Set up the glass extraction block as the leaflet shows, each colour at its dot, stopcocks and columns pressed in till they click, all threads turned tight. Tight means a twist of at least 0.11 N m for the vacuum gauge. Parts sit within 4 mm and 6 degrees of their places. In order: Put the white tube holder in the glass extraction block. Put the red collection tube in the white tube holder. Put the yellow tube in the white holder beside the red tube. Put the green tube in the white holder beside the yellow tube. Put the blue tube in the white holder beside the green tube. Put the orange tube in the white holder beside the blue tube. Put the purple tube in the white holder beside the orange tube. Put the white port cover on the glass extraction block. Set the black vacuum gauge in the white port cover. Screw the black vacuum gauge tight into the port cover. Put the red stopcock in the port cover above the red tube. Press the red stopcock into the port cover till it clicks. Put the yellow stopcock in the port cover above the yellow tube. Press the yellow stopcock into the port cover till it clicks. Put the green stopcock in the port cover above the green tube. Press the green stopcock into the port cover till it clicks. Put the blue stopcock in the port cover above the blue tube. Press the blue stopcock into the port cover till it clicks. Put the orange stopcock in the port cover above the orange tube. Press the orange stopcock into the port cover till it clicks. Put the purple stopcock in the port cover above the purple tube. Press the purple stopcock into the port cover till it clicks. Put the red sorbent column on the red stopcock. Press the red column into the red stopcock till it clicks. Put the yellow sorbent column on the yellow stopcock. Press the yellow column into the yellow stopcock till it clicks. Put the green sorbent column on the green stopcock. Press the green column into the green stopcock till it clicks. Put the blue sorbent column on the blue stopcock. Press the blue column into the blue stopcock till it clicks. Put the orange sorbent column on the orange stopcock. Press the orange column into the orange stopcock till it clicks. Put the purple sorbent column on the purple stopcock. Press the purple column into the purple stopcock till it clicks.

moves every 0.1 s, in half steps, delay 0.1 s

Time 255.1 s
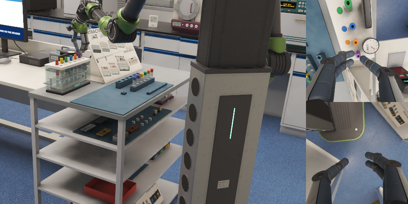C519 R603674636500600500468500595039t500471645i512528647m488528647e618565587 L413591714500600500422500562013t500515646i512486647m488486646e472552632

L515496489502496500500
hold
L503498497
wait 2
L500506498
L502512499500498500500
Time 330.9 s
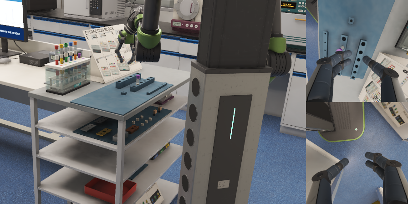C519 R603674636500600500468500595039t500471645i512528647m488528647e618565587 L475601702500600500404500529026t500522645i512479647m488479647e500566615

L578552493
L550536496
L525518498
hold
hold
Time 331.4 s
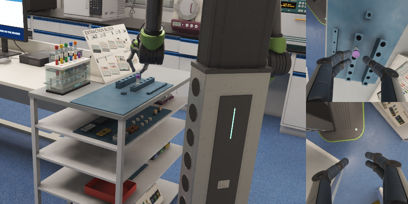C519 R603674636500600500468500595039t500471645i512528647m488528647e618565587 L489610702500600500404500529026t500522645i512479647m488479647e504567611

hold
L501498496
hold
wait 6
L498500500
hold
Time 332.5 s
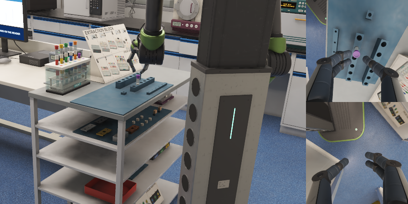C519 R603674636500600500468500595039t500471645i512528647m488528647e618565587 L489610702500600500404500529026t500522645i512479647m488479647e504567611

hold
hold
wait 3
L500516498
L501534496500502500500
L501546496
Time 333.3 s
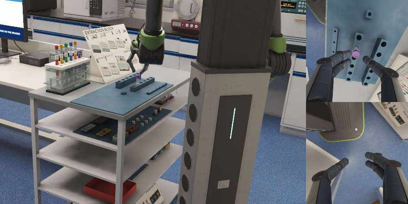C519 R603674636500600500468500595039t500471645i512528647m488528647e618565587 L489611702500600500404500529026t500522645i512479647m488479647e504567611

L501546496
L499532498
hold
hold
hold
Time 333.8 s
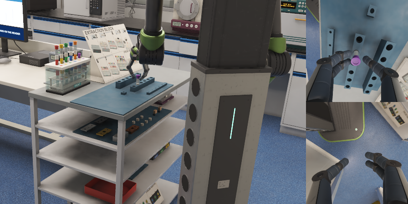C519 R603674636500600500468500595039t500471645i512528647m488528647e618565587 L489619702500600500405500530026t500522645i512479647m488479647e504567610

Lt500496500i500504500m500505500
Li500505500
Lt500495500i500505500m500506500
Lt500495500i500505500m500506500
Lt500495500i500505500m500506500
Lt500495500i500505500m500506500
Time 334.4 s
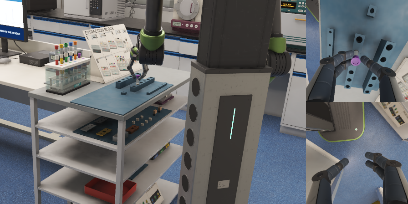C519 R603674636500600500468500595039t500471645i512528647m488528647e618565587 L489619702500600500405500530013t500516645i512485647m488486647e504567610

Lt500495500i500505500m500506500
Lt500501500i500506500m500503500
Lt500498499i500502499m500503499
Lt500496498i500502498m500503498
L500496498t500494498m500503498
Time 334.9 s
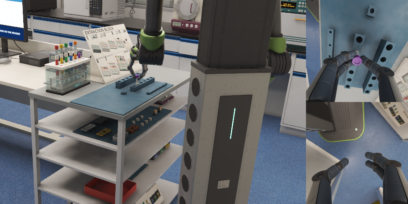C519 R603674636500600500468500595039t500471645i512528647m488528647e618565587 L489619702500600500405500530008t500515646i512489647m488491647e504567610

L500478498i500502499
L500458498i500503499
L492440500
L477432502
L449428508500498500500
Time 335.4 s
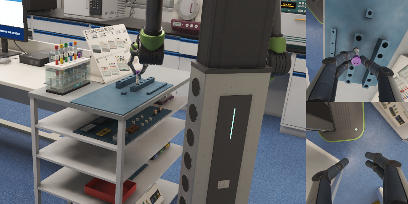C519 R603674636500600500468500595039t500471645i512528647m488528647e618565587 L488612702500600500405500530007t500513645i512489647m488490647e504567610

L421428511
L399432516
L388436517500498500500
L382440517
L382444517
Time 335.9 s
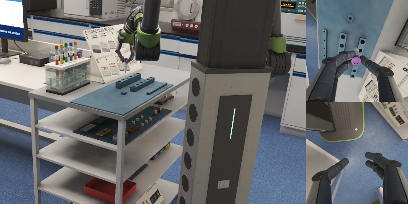C519 R603674636500600500468500595039t500471645i512528647m488528647e618565587 L472599705500600500404500529007t500513645i512489647m488490647e499565616

L380446517500498502500
L380448519
L378450518
L378452518500498500500
L378454518
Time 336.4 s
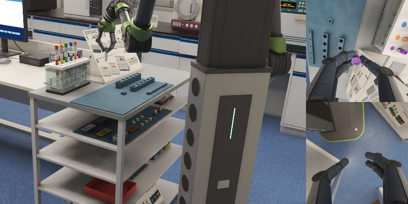C519 R603674636500600500468500595039t500471645i512528647m488528647e618565587 L447588709500600500404500528007t500513645i512489647m488490647e489560626

L378456518
L382460517501498502500
L388464517501498502500
L410474512
L432484509
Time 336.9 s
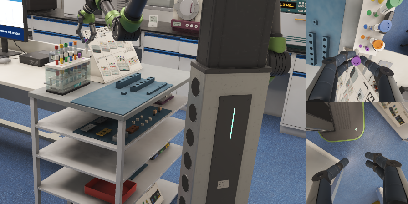C519 R603674636500600500468500595039t500471645i512528647m488528647e618565587 L419579714500600499404501527007t500513645i512489647m488490647e476550636

L462492505
hold
hold
hold
hold
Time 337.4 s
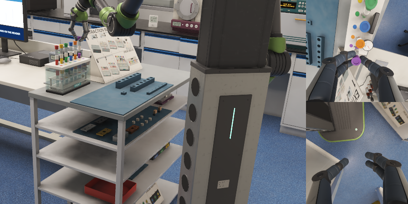C519 R603674636500600500468500595039t500471645i512528647m488528647e618565587 L412577715500600500404500527007t500513645i512489647m488490647e471546639

hold
hold
L502498499
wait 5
L500506498
L498512500
L498514500
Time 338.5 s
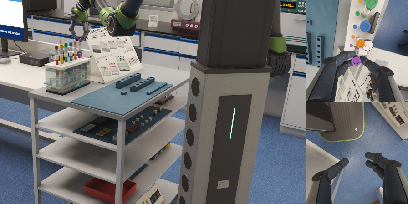C519 R603674636500600500468500595039t500471645i512528647m488528647e618565587 L412578715500600500404500527007t500513645i512489647m488490647e471546639

L498512500
L500512498
L502512499
L502508499
L502504499
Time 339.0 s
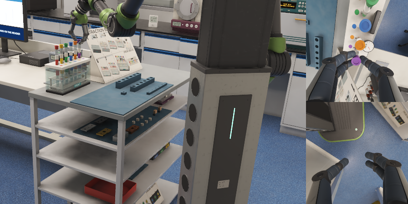C519 R603674636500600500468500595039t500471645i512528647m488528647e618565587 L412581715500600500404500527007t500513645i512489647m488490647e471546638

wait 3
Lt500497499i500503499m500503499
Lt500499500i500501500m500501500
Lt500501500i500499500m500499500
Lt500502500i500498500m500498500
Lt500503500i500496500m500496500
Lt500504500i500495500m500495500
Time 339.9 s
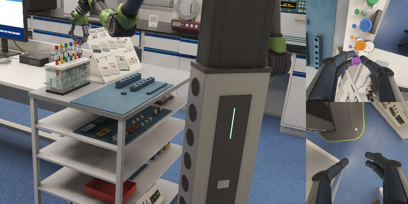C519 R603674636500600500468500595039t500471645i512528647m488528647e618565587 L412582715500600500404500527009t500515645i512487647m488489647e471547638

Lt500507500i500493500m500491500
Li500494500
hold
hold
L500494498
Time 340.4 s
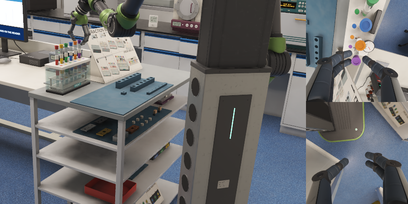C519 R603674636500600500468500595039t500471645i512528647m488528647e618565587 L412582715500600500404500527024t500521645i512480647m488480647e471547638

L500480498
L503462497
L507454496
L516458494
L527474492
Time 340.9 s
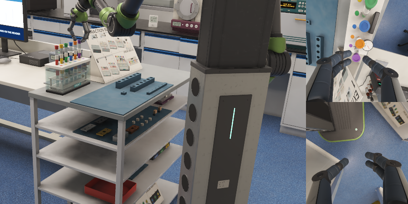C519 R603674636500600500468500595039t500471645i512528647m488528647e618565587 L412577715500600500404500527026t500522645i512479647m488479647e471546639

L534488488
L530506489
L520518493
L509524496
L504520499
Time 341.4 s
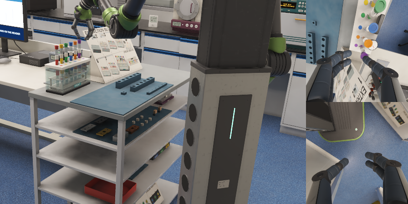C519 R603674636500600500468500595039t500471645i512528647m488528647e618565587 L417575713500600500404500527026t500522645i512479647m488479647e474548637

L503518497
L503522497
L501524496
L500522498
Lt500503502
